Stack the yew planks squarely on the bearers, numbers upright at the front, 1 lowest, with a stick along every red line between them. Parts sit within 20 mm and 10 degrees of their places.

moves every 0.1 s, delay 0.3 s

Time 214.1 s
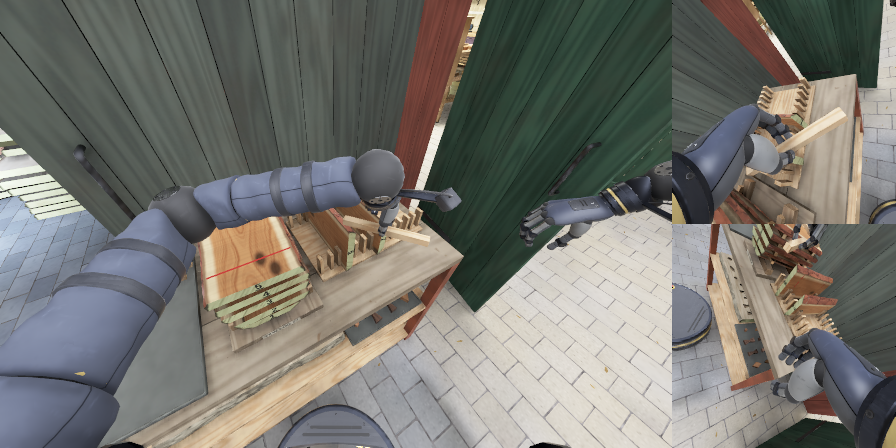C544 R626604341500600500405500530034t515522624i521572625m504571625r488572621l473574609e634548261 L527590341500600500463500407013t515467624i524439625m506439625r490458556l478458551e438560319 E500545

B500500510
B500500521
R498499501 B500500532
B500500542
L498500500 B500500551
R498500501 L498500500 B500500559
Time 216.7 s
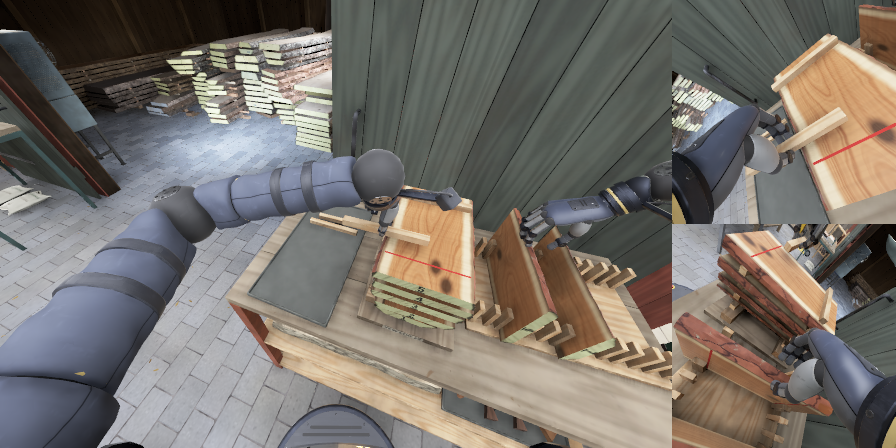C544 R626604340500600500405500531034t515522624i521572625m504571625r488572621l473574609e634548261 L527590341500600500464500407013t515467624i524439625m506439625r490458556l478458551e439560319 E500545

L499500500500501500500
hold
hold
R500509501 L512498490
R499518502 L525497479
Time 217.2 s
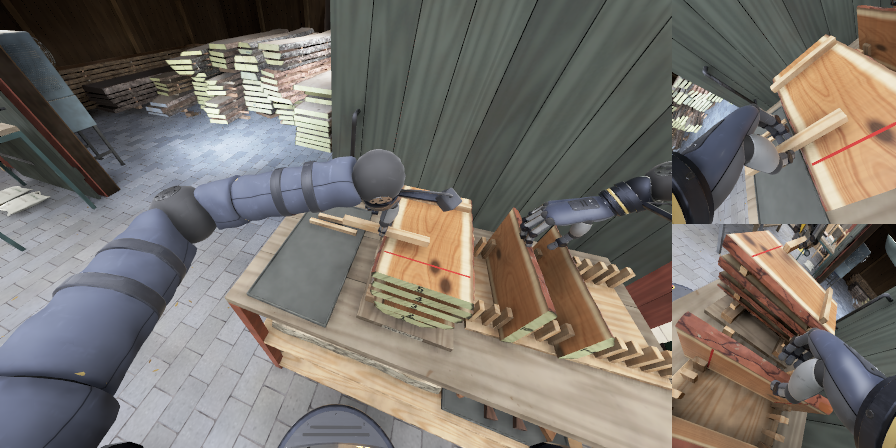C544 R626604340500600500405500531034t515522624i521572625m504571625r488572621l473574609e634548261 L527590341500600500463500407013t515467624i523439625m507439625r490457556l478458551e438560319 E500545

R499522502 L536496471e536492500
R500523501 L539497467e538480499
R499522500 L534502471e533472498
R497519500 L524507479500499500500e523475497
R497510500 L511514489e511484498
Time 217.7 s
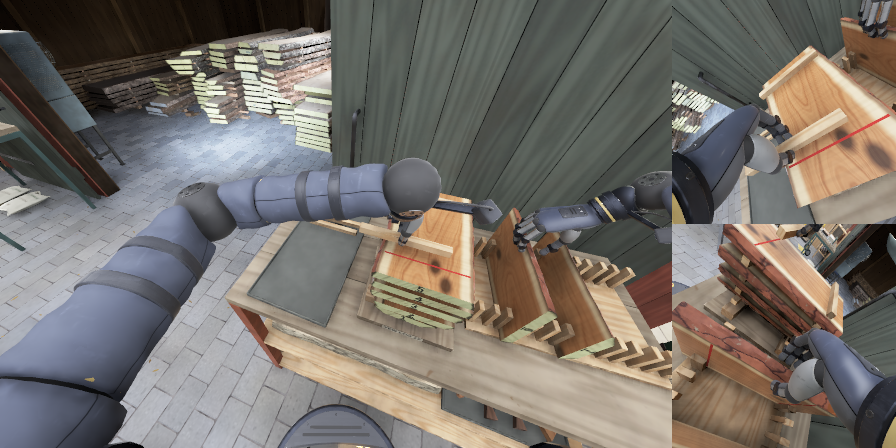C544 R625613341500600500405500530034t515522624i521572625m504571625r488572621l473574609e633550263 L541589330500600500463500407013t515467624i523439625m507439625r490457556l478458551e452555319 E500545

R498503500 L502518497e504495499
L499512500e500502500
hold
hold
hold
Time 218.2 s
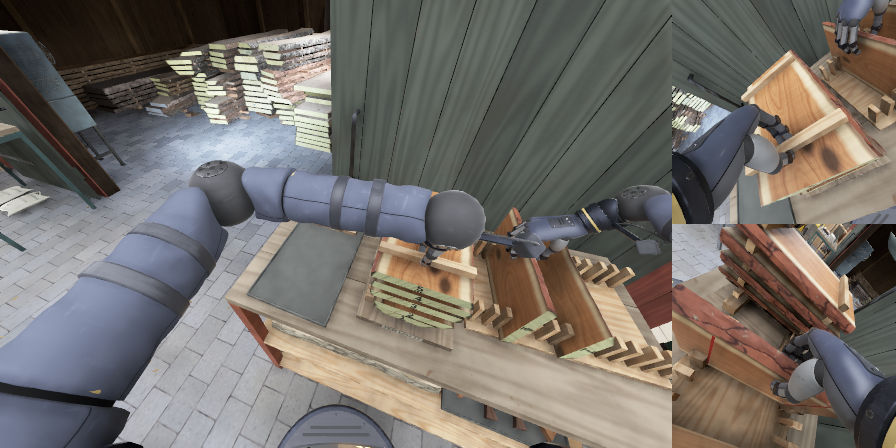C544 R625618341500600500405500530034t515522624i521572625m504571625r488572621l473574609e633551263 L547595324500600500464500407013t515467624i523439625m507439625r490457556l478458551e459549318 E500545

Ri500493500m500492500r500492500l499493500
Ri500489500m500490500r500490500l499489500
Rl500490500
hold
hold
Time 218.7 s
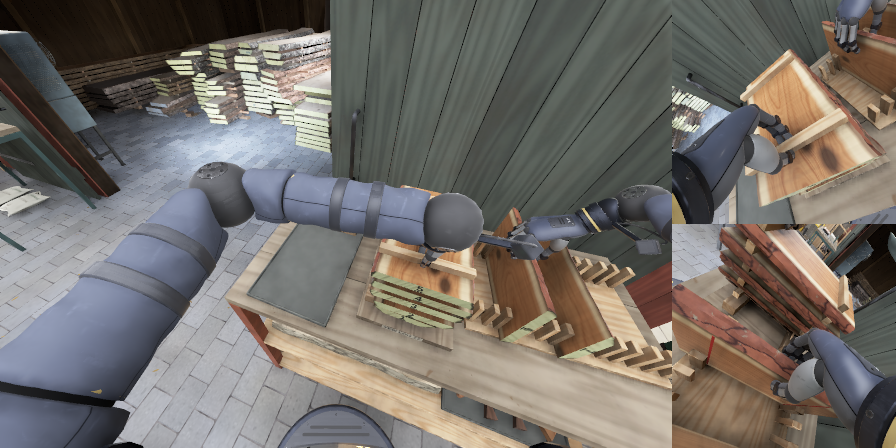C544 R625618341500600500405500530029t515522624i521566625m504565625r488566622l472568609e633551264 L547596324500600500464500407013t515467624i523439625m507439625r490457556l478458551e458549318 E500545

Ri500498500
Ri501497500m500498501
Rm500499500
Ri501496499m500499500
Ri500496498m500499499
Ri499497498
Ri498498497m500498499
Rt500507500i499500500m500501500r500496500l500495500 Lt501488497i499506498m499507497
Rt500508500i500502501m500501500 L500499500t500496499i500502499m500502499
R500499500i500504501r500495500l500494500 Lt500501500i500499500m500499500
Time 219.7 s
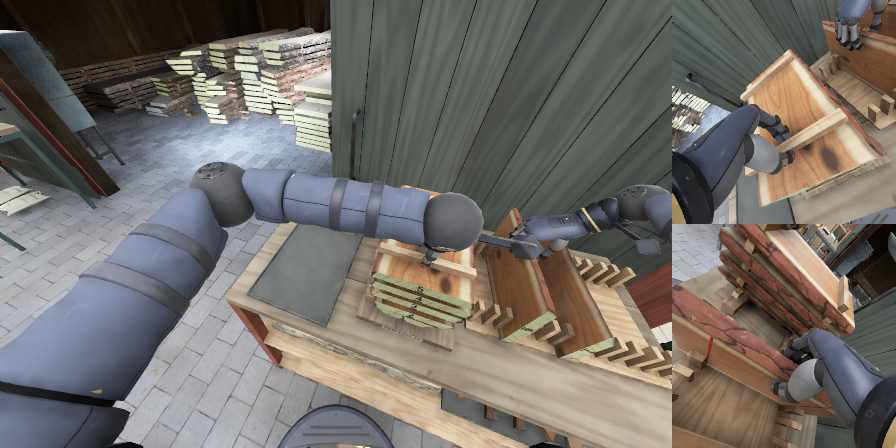C544 R625618341500600500405500530024t515522625i522560625m504561625r488562621l473563609e633551264 L547596324500600500464500407013t515467624i523439625m507439625r490457556l478458551e459549318 E500545

R500499500t501512497i500496498m500497499r500498499l500499500 L500498500t500502500i500498500m500498500
Rt504532488i499486495m500491497r500495498 L500496500t500503500i500496500m500497500
Rt507548474i499476490m501486494r501492497 L499486501t500504500i500495500m500496500
R500499500500501500500t507551470i499475488m501485493r501491497l500498499 L495476503500499500500t500505500i500495500m500495500r500502503l500502504e496478499
Rt507551470i500474488m501484493l501494498 L480477511500497500500r500501503l500501503e483471500
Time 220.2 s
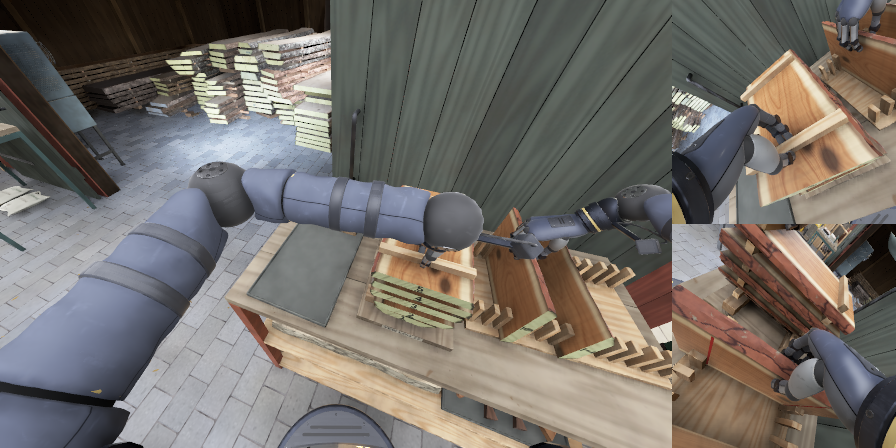C544 R625618341500600500405500530021t515526625i521561624m504561625r487560622l472560610e633551264 L547595324500600500464500407017t515470625i524438625m507437625r490457556l478458551e458549318 E500545

R499499500 L466483519500495500500i500498500r500502507l501502506
Rm500483492r501490496l501495499 L457494525500494500500r500500504l501501504
R499498500 L453505527499495500500r500500504l500500503
R500493500 L454512527499495500500r500500502l500500502
R500487500 L455514527500495500500m499500500r500500502l500500502
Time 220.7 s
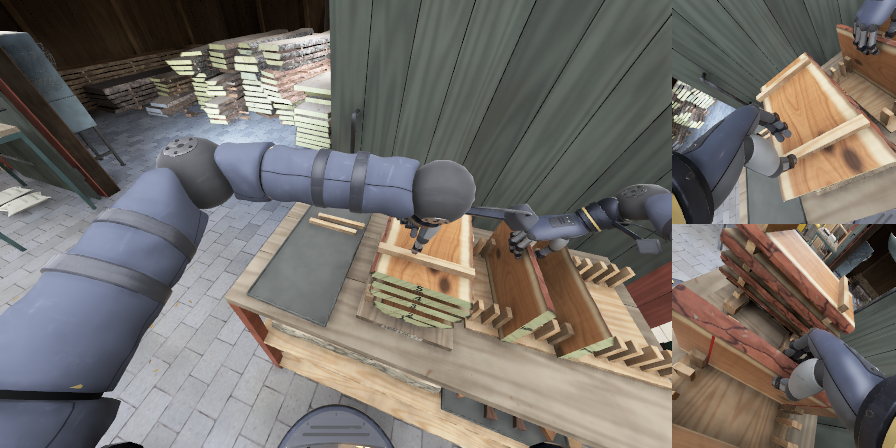C544 R625618341500600500405500530017t515528624i519560624m504560625r487560622l472560609e633551264 L537585331500600500469500405027t515475625i524432625m507432625r490459561l479460555e446540319 E500545

R500479501 L455516526501495500500
R499473500 L455518524500495500500r500501501
R498462499 L455520523500496500500r500501501
R497457498 L455521523500496501500l501500501
R495456499500501497500 L456522524501495500500r500500501
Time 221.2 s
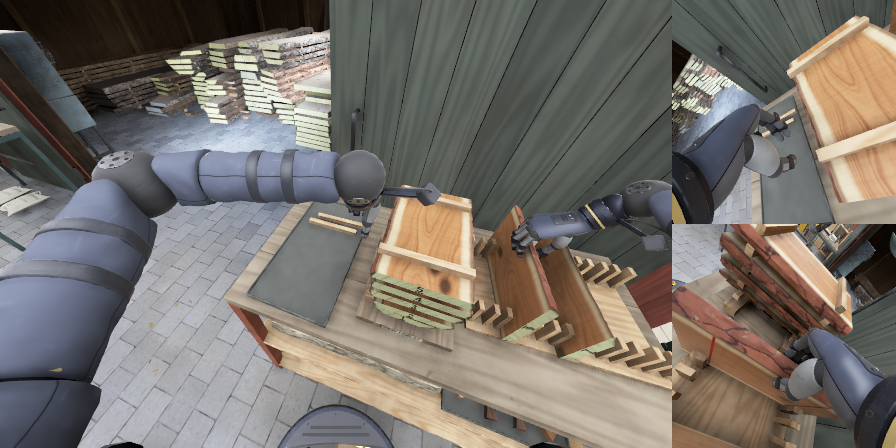C544 R625614341500600499405500530017t514528624i519560625m502560625r487560622l472559610e633550262 L512593345500600500478500402028t515475625i524432625m506432625r490459565l478461559e423547316 E500545

R490456501498501494500e499486500 L457522525501495500500
R479454503497502490500i501473486r501492497l500496499e498484504 L457523524500496500500
R466455505496502486500t505549471i501471485e495481509 L456523524500496500500
R459458505495502485500t503548471i501469485r500495498l500499500e492480514 L455524524500496500500
R457459505495501486500t500548471r500496499l500502500e488477521 L456524524501496500500
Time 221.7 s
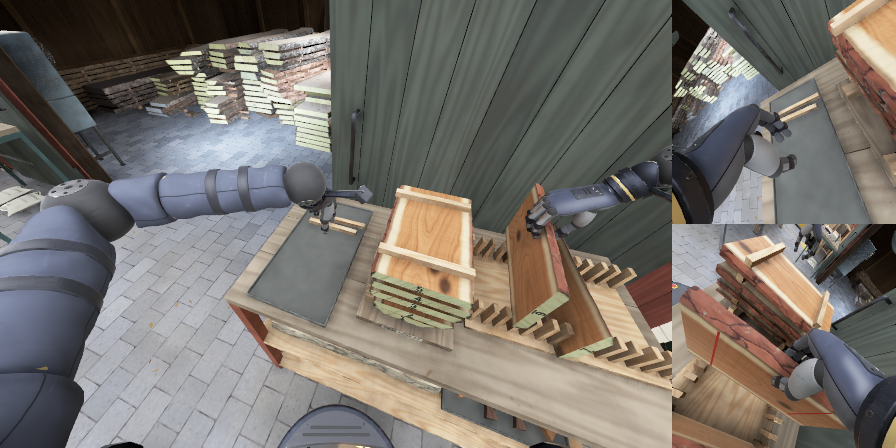C544 R622593342506600498405507530017t517529624i518562625m502560625r488558621l473557609e633544262 L489605359500600500487499401028t515475625i524432625m506432625r490460566l479461560e406555311 E500545

R457462505495501487500e485475523 L458523524501496500500
R457464505495501487500e482474524 L458524524500495500500
R456465505496501488500t499548471m503484492r501495498l501499500e478472527 L458524524500495500500
R454466505496501489500e475473527 L458525524501496500500
R452468505496500490500e471473528 L457524524501496500500
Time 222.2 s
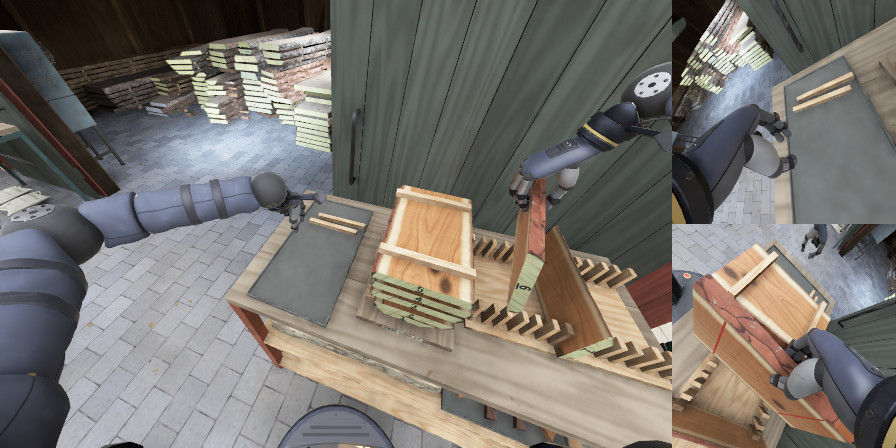C544 R602572344531594489411533531016t520530624i520563625m502559625r487556621l472556609e627532272 L466618373500600499494499400028t515475625i524432625m506432625r490460566l479461560e396560304 E500545

R452469505497500490500e468473526 L457524524501496500500
R453471505497501491500t498548471i499470485m499484492e465475526 L458524524501496500500
R454474505497501492500e463477524 L459524523501497500500
R457480505497500493500e464480520 L460523523501497500500
R461486504498500494500e467485518 L460523523500497500500
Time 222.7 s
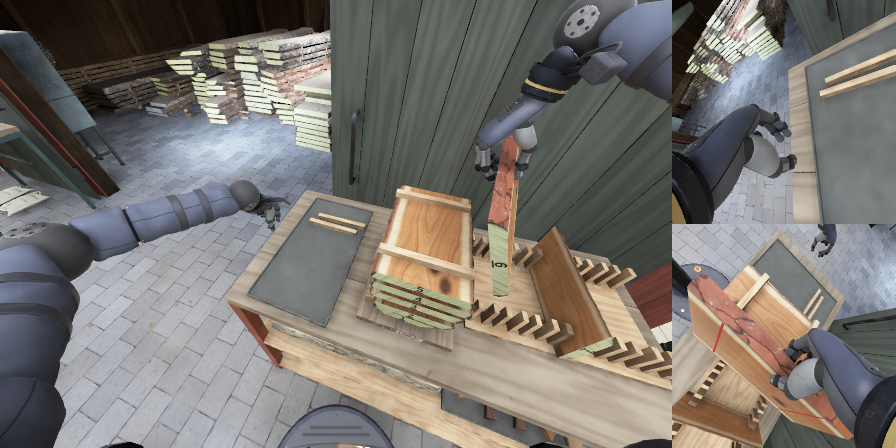C544 R578556348548586483419551529017t519529624i520562625m506560625r488556621l473555609e611518287 L443632387500600499502499400028t515475625i524432625m506432625r490460566l479461560e394566302 E500545

R468493503498500495500e473491514 L466519519500497500500
R476499502499500496500t499548472m502483491e479495511 L475514514501498500500
R488500500499500497500e488497506 L487507507
R497498499e495498502
Re498499500
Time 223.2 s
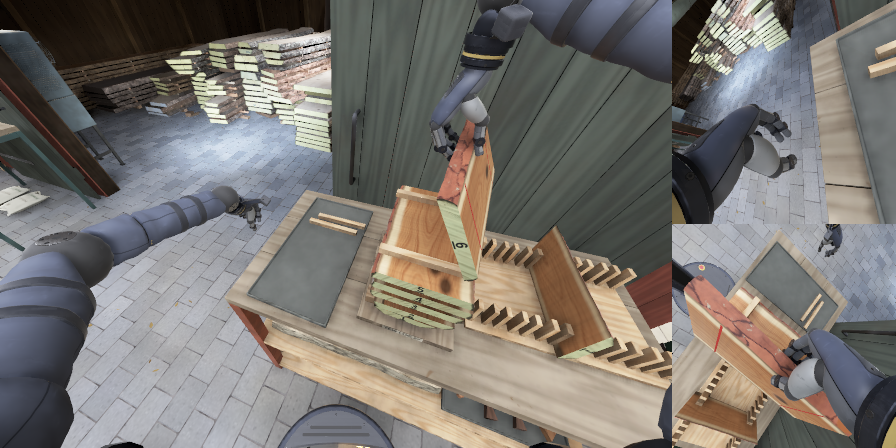C544 R558549350556580479425560528017t518529624i521562625m503560625r488557621l473555609e596511295 L423644399500600499507499400028t515475625i524432625m506432625r490460566l479461560e398571303 E500545

hold
hold
R498497499499500498500t499549471
hold
L499499499
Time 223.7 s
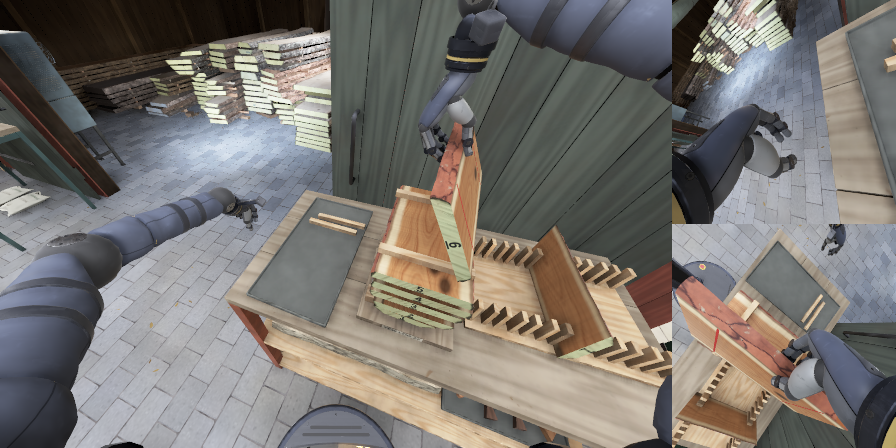C544 R556550351557579479425561527018t517529624i521562625m507560625r488558622l473556609e595511296 L421645400500600500508500400028t515475625i524432625m506432625r490460566l479461560e398572304 E500545

hold
hold
Rl502499499
hold
R497499499499498499500
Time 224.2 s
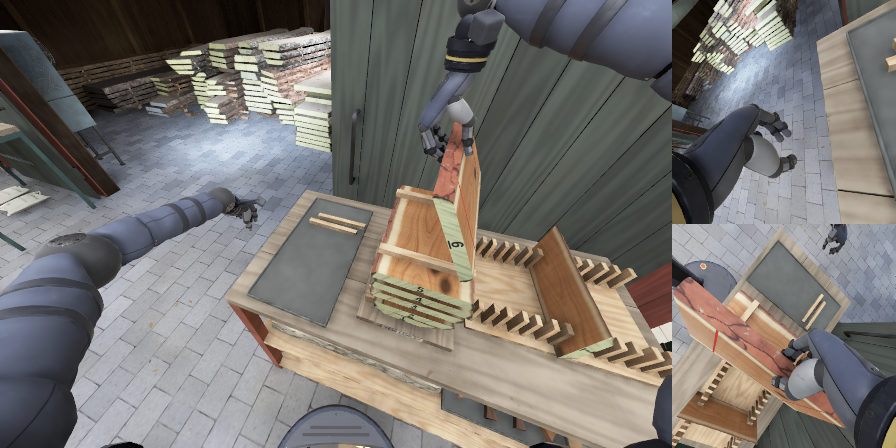C544 R556550351558579478426561527018t516529624i521562625m507561625r487559622l473556609e595511296 L421645400500600500508500400028t515475625i524432625m506432625r490460566l479461560e398571303 E500545

R496503499499493499500
R494510500497491495500l500501500
R491519501495494489500
R487523503494498486500
R482523505495500486500e469505517
R480522506496501486500e466505516
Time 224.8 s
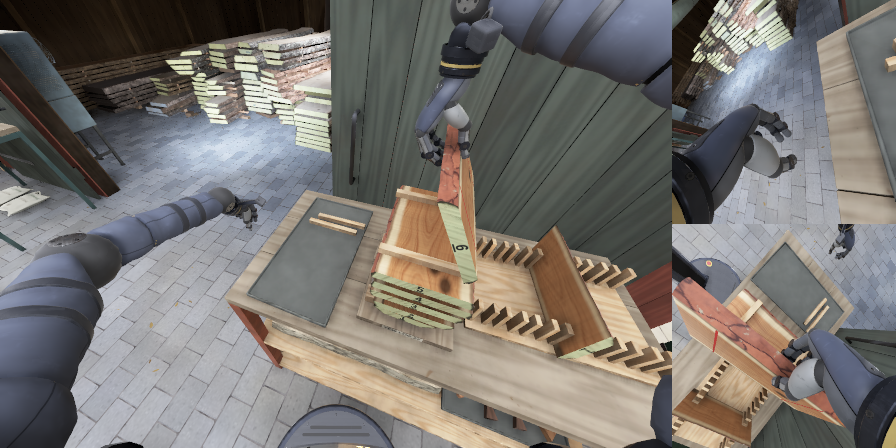C544 R555554351562576482426565519018t515529624i521562625m507561625r487559622l474557608e591513300 L421645401500600500508500400028t515475625i524432625m506432625r490460566l479461560e398572304 E500545

R479521505496500486500e462507517 L499499499
R480521505495500485500e459511517
R480523506494500483500e454514516
R480528507495501484500e454519514
R480532507497501486500t501548472m498481490e459524511
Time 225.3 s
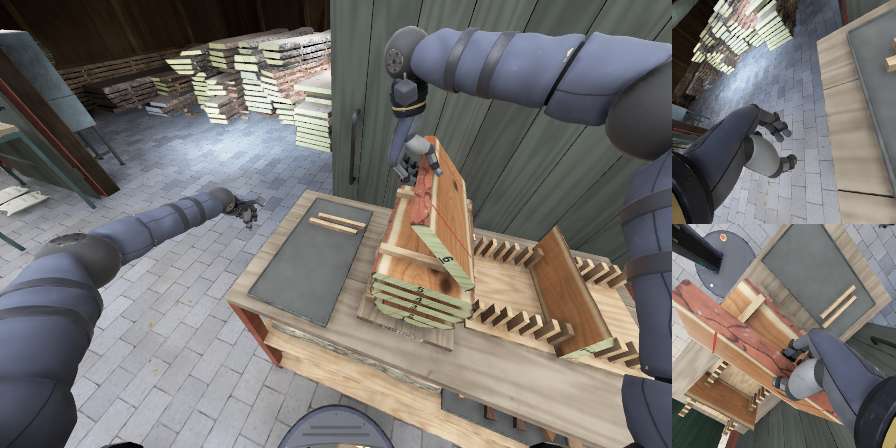C544 R547567354579556476445582512018t514529624i521562625m507561625r487559622l474558608e573517309 L421645400500600500508500400028t515475625i524432625m506432625r490460566l479461560e398571303 E500545

R483531505498500489500e466524508
R487528504500500492500e474522506
R492521502501501495500e485516503
R497510500t504547474r502489496l501496499e495507501
Re501499499
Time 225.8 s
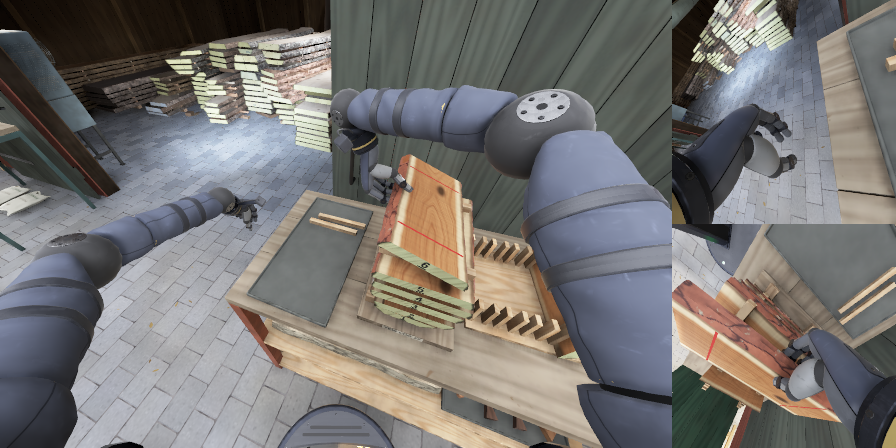C544 R537582358590532472468595506017t513529624i521562625m505561626r487561623l474560609e552530316 L421646400500600500508500400028t515475625i524432625m506432625r490460566l479461560e399572303 E500545

hold
R500498500501499503500t506547474r501489496
hold
hold
hold
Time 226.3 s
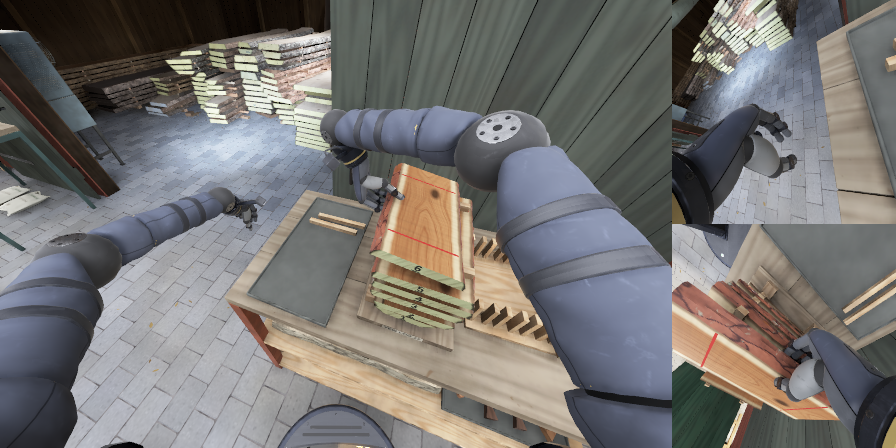C544 R536586358591529471472596506017t511529624i521561625m505561626r488561623l473562609e550531316 L421645401500600500508500400028t515475625i524432625m506432625r490460566l479461560e399571304 E500545

R500499500502500502500
Rt507547474
hold
hold
hold
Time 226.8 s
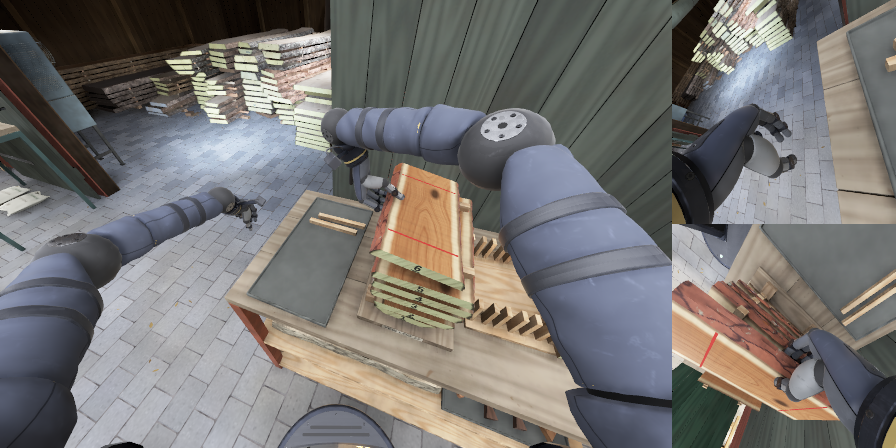C544 R536586358591531472470595507017t512529624i521561625m505561626r488561623l473562609e551531316 L421645401500600500508500400028t515475625i524432625m506432625r490460566l479461560e399571304 E500545

hold
Rt508547474m500480489l501494498
hold
hold
Rt508548474i498472486m495479488l500495499
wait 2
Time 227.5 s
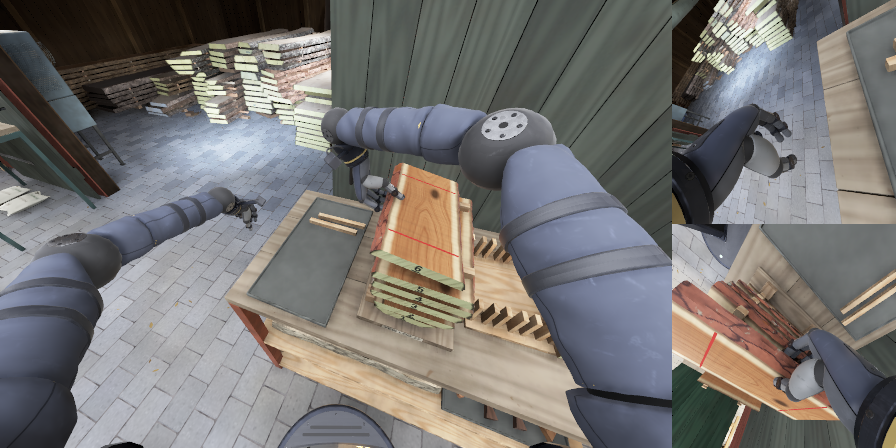C544 R536586358591531472470595507017t513529624i522561625m510561625r488561623l474561609e551531316 L421645401500600500508500400028t515475625i524432625m506432625r490460566l479461560e399571304 E500545

Rt509548474m499480489
hold
Rt510548473m501482490l502494498
Rt510548474m504484492r501489495
hold
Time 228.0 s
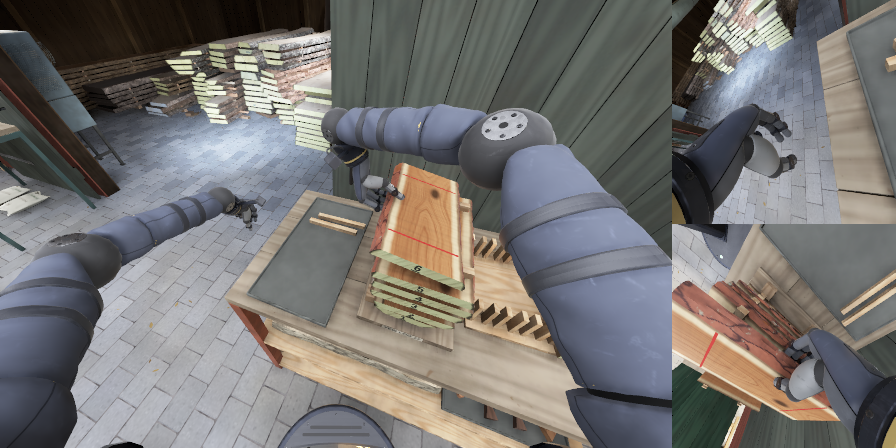C544 R536586358591531472470595507017t512529624i520561625m502561625r488561623l473561609e551531316 L421645401500600500508500400028t515475625i524432625m506432625r490460566l479461560e399571304 E500545

Rm503483491l500495499
hold
hold
Rm500481490
hold
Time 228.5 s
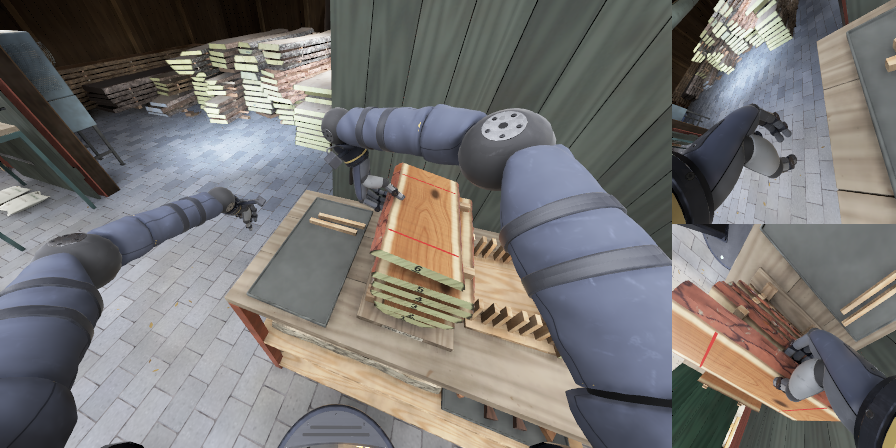C544 R536586358591531472470595506017t513529624i520561625m504561625r487561623l473561609e551531316 L421645401500600500508500400028t515475625i524432625m506432625r490460566l479461560e399571304 E500545

R500499500502501501500
Rt510548474m504484492l501494499
hold
hold
Rm503483491r501490496l500494498
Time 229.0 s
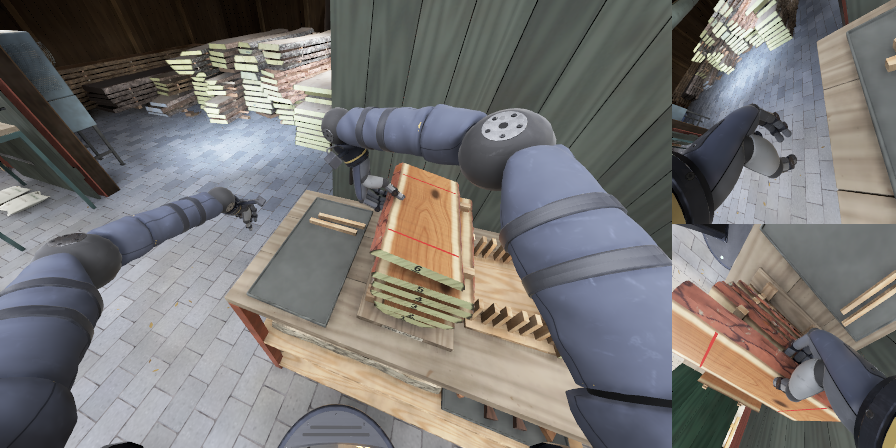C544 R536586358591531471470595507017t512528624i520561625m500560625r487560623l473561609e551531316 L421645401500600500508500400028t515475625i524432625m506432625r490460566l479461560e399571304 E500545

hold
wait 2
R500499499503500501500
hold
R500499500
hold
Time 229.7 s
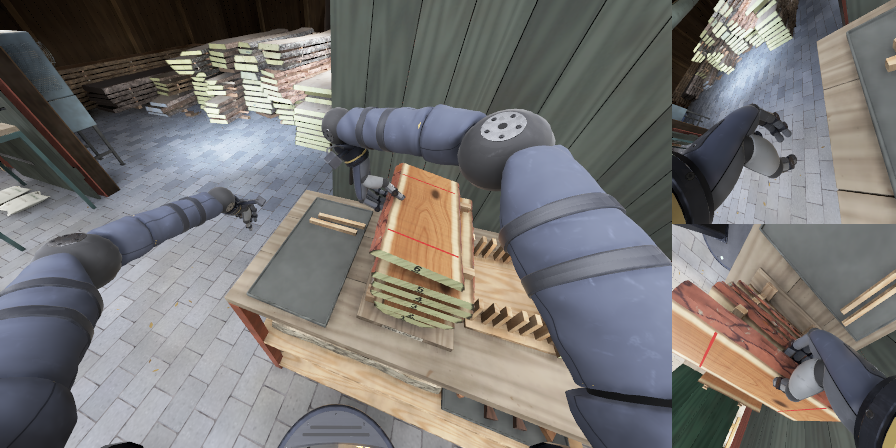C544 R536586358591531471470595507017t513528624i520561625m502561625r487560623l473561609e551531316 L421645401500600500508500400028t515475625i524432625m506432625r490460566l479461560e399571304 E500545

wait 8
Rt511548474m503482491l499494499
hold
hold
Ri499472485m503482490l500492498
hold
hold
hold
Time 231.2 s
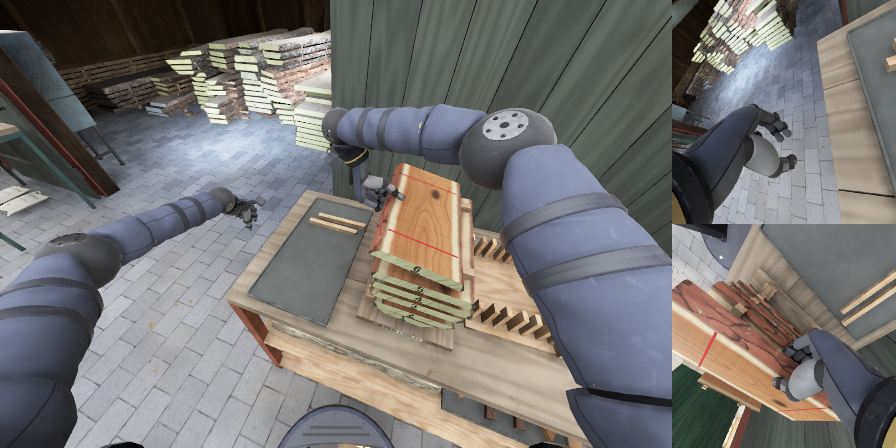C544 R536586358591531472470595507017t514528624i521561625m502561625r487560623l472561610e551531316 L421645401500600500508500400028t515475625i524432625m506432625r490460566l479461560e399571304 E500545

hold
R500503500500500499500t505534486i498481492m499487494r501494498l500495499
R501506500501501499500t501509498i500495499m499497499r500498500l500499500
R501508500t500499500i500501500m500501500r500501500l500501500
R501508500t500498500i501502500m501502500r500502500l500502500
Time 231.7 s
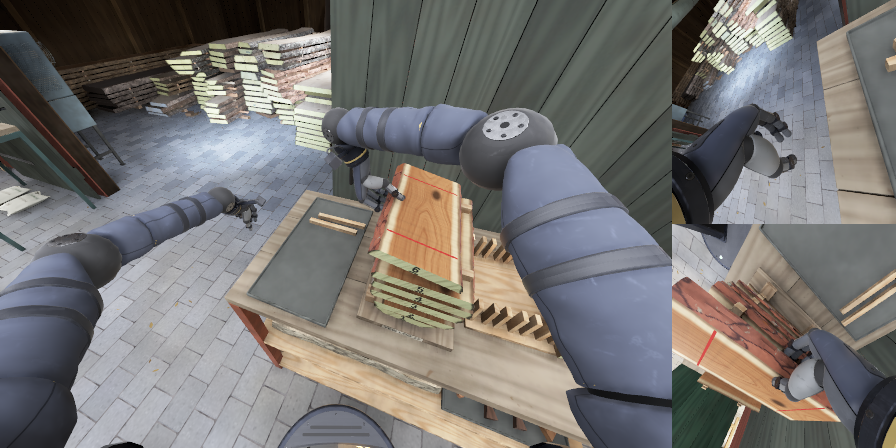C544 R536586358591531472470595507018t515528624i522560625m506560625r487560622l472560610e550532316 L421645401500600500508500400028t515475625i524432625m506432625r490460566l479461560e399571304 E500545

R501507499502500501500t500497499i500503499m501503499r500503499l500502500
R501505499t500495499i500504499m500504499r500506499l501502499
R501502499502500500500t500489500i500514500m499513499r500515499l498515499
R500501499t500492500i499515500m499514499r501514498l500515498
R495501501t500496501i499514500m498513500r501512498l499512498
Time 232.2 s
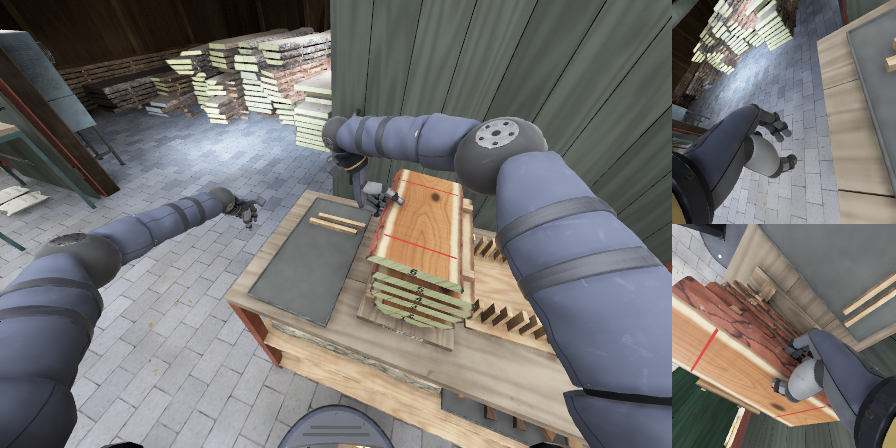C544 R536591358591530471470595508025t515525624i522565625m506565625r487564623l472566610e551534317 L421645400500600500508500400028t515475625i524432625m506432625r490460566l479461560e398571303 E500545

R489503503501500501500i499502500m498503500r500503499l501504499
R483503506501500502500t500501500i500498500m499498500r500498501l500498500e487513501
R480499508502500504500i500495500m500496500r500496501l501496501e487513501
R485493505502502507500l500497501e496505501
R493487502502504508500e505494499
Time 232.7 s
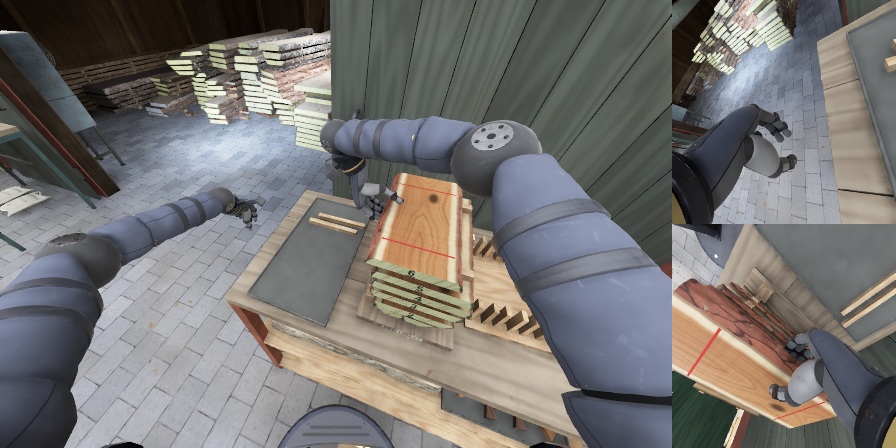C544 R534592360590532472470595510048t515517624i521580625m504579625r488580621l472582608e547537317 L421645401500600500508500400028t515475625i524432625m506432625r490460566l479461560e398571304 E500545

R503488498502504507500
R510492496502502505500
R514496495502501503500
R515499494501501502500
R518500493500501501500
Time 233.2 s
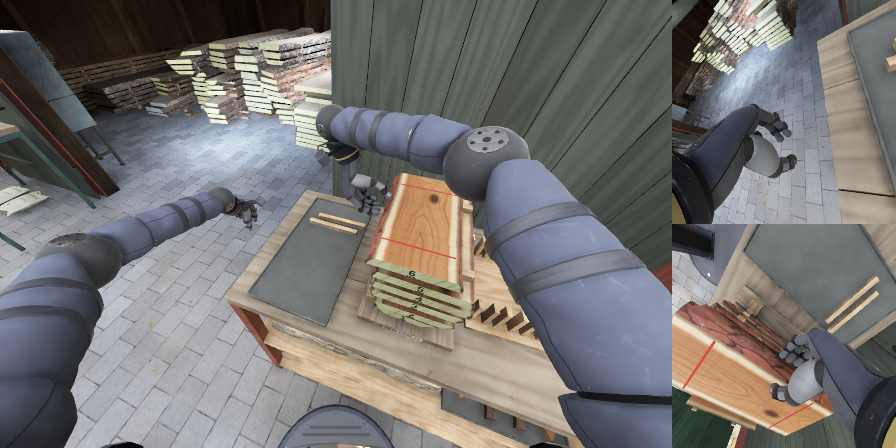C544 R529588361585543469460590515044t515517624i521576625m504576625r488576622l472579609e552535317 L421645401500600500508500400028t515475625i524432625m506432625r490460566l479461560e399572304 E500545

R517500494500500502500
R511500496i500499501m499499501
hold
hold
hold
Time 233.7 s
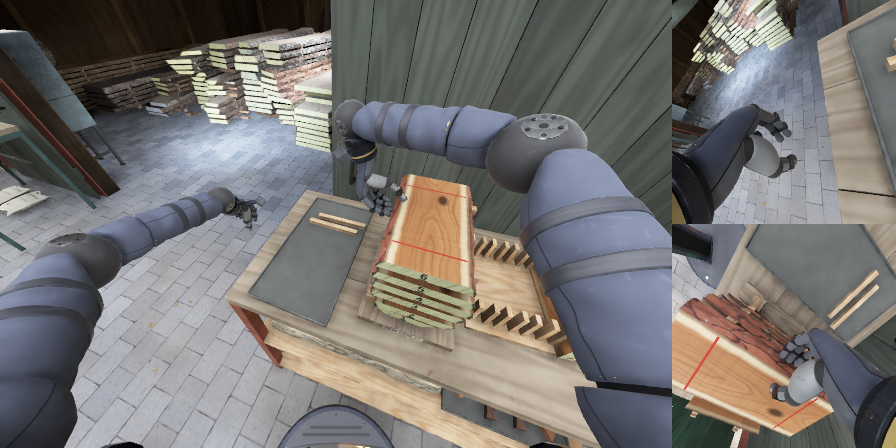C544 R537588358583547469456588517044t515517624i521576625m504576625r488576622l472579609e563532316 L421645401500600500508500400028t515475625i524432625m506432625r490460566l479461560e399572304 E500545

hold
Ri500500499
R498497500501500502500t500504500i500496499m501496499r500496500l500495500
R494491502503500507500
R494483502505500512500t501506500i500496500m500498500
